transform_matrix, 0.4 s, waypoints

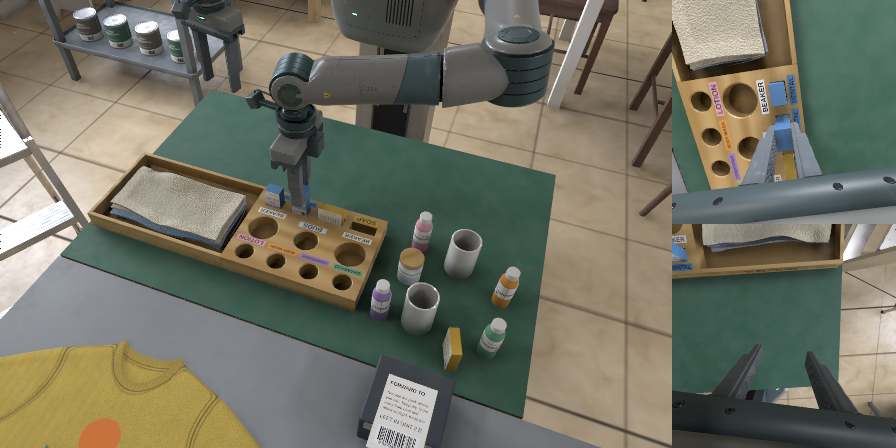R 428 -262 928, 0 0 -100, -18 -98 0, 66. L 606 7 847, -1 0 -100, -100 -3 1, 21. Camera 1239 329 1579, -61 -24 -76, -38 92 2
right matrix: 0.984 -0.177 0.001 0.428 -0.177 -0.984 -0.002 -0.262 0.001 0.002 -1.000 0.928; gripper: 0.066
left matrix: 0.033 -0.999 -0.006 0.606 -0.999 -0.033 -0.001 0.007 0.001 0.006 -1.000 0.847; gripper: 0.021

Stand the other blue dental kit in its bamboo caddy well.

right matrix: 0.984 -0.177 0.001 0.428 -0.177 -0.984 -0.003 -0.262 0.001 0.003 -1.000 0.928
left matrix: 0.033 -0.999 -0.005 0.605 -0.999 -0.033 -0.002 0.007 0.002 0.005 -1.000 0.842; gripper: 0.018
